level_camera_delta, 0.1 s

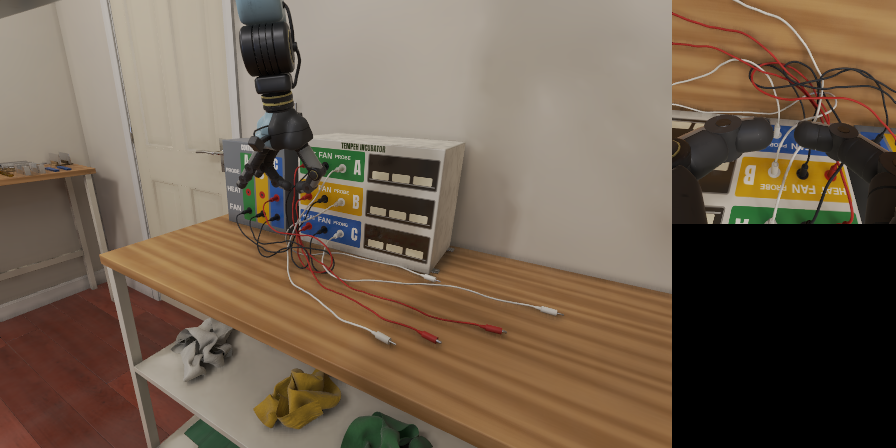R -87 175 717, 13 97 23, -88 0 47, 16, tips 0 -21 158, 30 125 157, 0 18 160, -30 125 156. Camera 1222, 1 33 94, 100 -3 0

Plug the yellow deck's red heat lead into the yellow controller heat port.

R558501465498521502499t500500500i500500499m500500500r500499501
